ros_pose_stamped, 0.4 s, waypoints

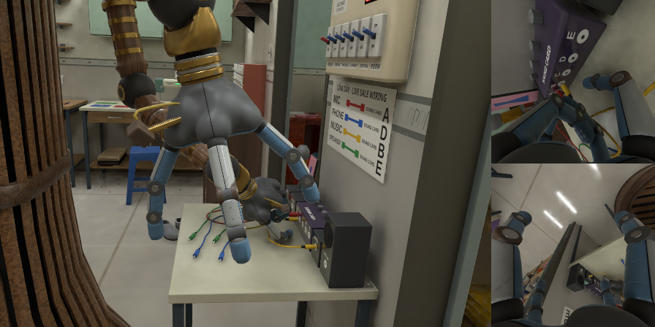R 398 -458 1048, 25 0 -97, 1 100 0, 195, tips 0 -110 179, 109 0 179, 0 109 179, -109 0 179. L 589 22 817, 67 38 -64, 0 -86 -51, 52, tips 0 38 176, -27 0 110, 0 -33 179, 15 0 140. Base. Camera 356 -945 1248, 11 96 -26, 99 -10 4
right_pose: {position: {x: 0.3980, y: -0.4584, z: 1.0482}, orientation: {x: 0.003, y: 0.992, z: 0.001, w: 0.128}}
right_gripper: {position: 0.1954}
right_thumb: {thumb_x: 0.0000, thumb_y: -0.1096, thumb_z: 0.1789}
right_index: {index_x: 0.1094, index_y: 0.0000, index_z: 0.1790}
right_middle: {middle_x: 0.0000, middle_y: 0.1094, middle_z: 0.1790}
right_ring: {ring_x: -0.1094, ring_y: 0.0000, ring_z: 0.1790}
left_pose: {position: {x: 0.5894, y: 0.0224, z: 0.8173}, orientation: {x: -0.900, y: 0.098, z: -0.346, w: 0.247}}
left_gripper: {position: 0.0519}
left_thumb: {thumb_x: 0.0000, thumb_y: 0.0381, thumb_z: 0.1759}
left_index: {index_x: -0.0268, index_y: 0.0000, index_z: 0.1102}
left_middle: {middle_x: 0.0003, middle_y: -0.0334, middle_z: 0.1786}
left_ring: {ring_x: 0.0148, ring_y: -0.0001, ring_z: 0.1396}
base: {forward: 0.0000, left: 0.0000, turn_left: 0.000}

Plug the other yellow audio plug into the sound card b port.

right_pose: {position: {x: 0.3986, y: -0.4586, z: 1.0479}, orientation: {x: 0.003, y: 0.992, z: 0.001, w: 0.128}}
left_pose: {position: {x: 0.5895, y: 0.0222, z: 0.8172}, orientation: {x: -0.900, y: 0.098, z: -0.346, w: 0.247}}
left_gripper: {position: 0.0267}
left_thumb: {thumb_x: 0.0000, thumb_y: 0.0279, thumb_z: 0.1814}
left_index: {index_x: -0.0257, index_y: 0.0000, index_z: 0.1137}
left_middle: {middle_x: -0.0001, middle_y: -0.0149, middle_z: 0.1720}
left_ring: {ring_x: 0.0217, ring_y: -0.0001, ring_z: 0.1277}
base: {forward: 0.0003, left: 0.0001, turn_left: 0.000}
